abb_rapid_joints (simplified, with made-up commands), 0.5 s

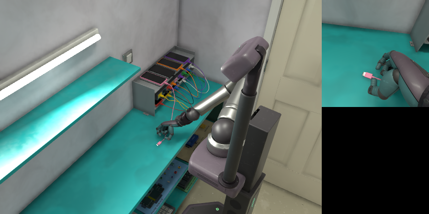R joints 79 75 50 124 -1 -6 -46, 435 -31 834, 2 55 -84, 100 -3 0, 14, tips 17 27 106, 17 67 108, 7 44 74, -10 40 66, -21 39 60. Torso joints 725. Base. Camera -342 1022 2165, 46 -61 -64, -79 -61 1
MoveAbsJ [79.1,75.1,50.1,123.5,-1.1,-6.3,-45.9], v10, fine, tool0;
g_MoveTo 13.6;
Set_thumb [16.9,26.8,106.4];
Set_index [17.1,67.2,108.1];
Set_middle [6.6,43.7,73.9];
Set_ring [-9.8,40.2,66.0];
Set_little [-21.3,38.8,59.7];
Set_torso [724.8];
Set_base [0.0,0.0,0.0];

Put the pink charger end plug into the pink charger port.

MoveAbsJ [75.5,82.6,47.4,121.4,-3.5,-12.4,-47.2], v100, fine, tool0;
g_MoveTo 13.8;
Set_thumb [16.8,26.6,106.4];
Set_index [16.9,67.2,108.0];
Set_middle [6.6,43.7,74.0];
Set_ring [-9.8,40.3,65.9];
Set_little [-20.6,38.8,59.1];
Set_base [0.2,0.0,0.0];
